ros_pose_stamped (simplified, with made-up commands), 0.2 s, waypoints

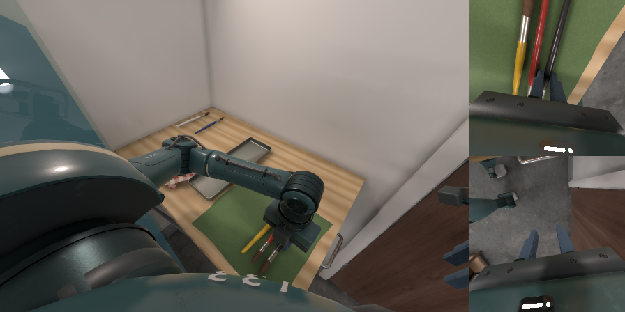R 427 -196 936, 0 -1 -100, 100 -2 0, 36. L 329 78 834, 0 0 -100, -9 -100 0, 13. Base. Head 38 42. Camera 95 52 1310, 59 46 -67, 62 -79 0
right_pose: {position: {x: 0.4271, y: -0.1957, z: 0.9362}, orientation: {x: 0.713, y: 0.701, z: -0.002, w: 0.002}}
right_gripper: {position: 0.0361}
left_pose: {position: {x: 0.3290, y: 0.0784, z: 0.8339}, orientation: {x: 0.999, y: -0.043, z: -0.001, w: 0.001}}
left_gripper: {position: 0.0134}
base: {forward: 0.0000, left: 0.0000, turn_left: 0.000}
head: {pan: 0.664, tilt: 0.731}

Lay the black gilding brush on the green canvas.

right_pose: {position: {x: 0.4272, y: -0.1957, z: 0.9360}, orientation: {x: 0.713, y: 0.701, z: -0.002, w: 0.002}}
left_pose: {position: {x: 0.3290, y: 0.0785, z: 0.8340}, orientation: {x: 0.999, y: -0.043, z: -0.002, w: 0.001}}
left_gripper: {position: 0.0104}
base: {forward: 0.0000, left: 0.0000, turn_left: -0.001}
